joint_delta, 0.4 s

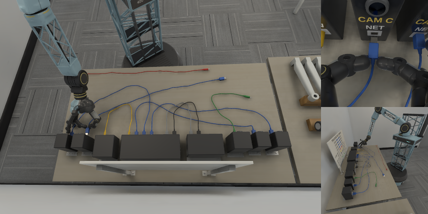R joints 72 60 15 107 -25 -24 80, 516 -635 43, 56 -38 -74, -55 -83 1, 9, tips 0 -19 159, 30 94 176, 0 13 161, -30 95 176. Torso joints 569. Base. Camera 992 -383 976, -36 14 -92, 52 85 -7

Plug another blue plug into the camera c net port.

R497501500498503500500491t500510495i500499501m500487493r500498501 B500500500
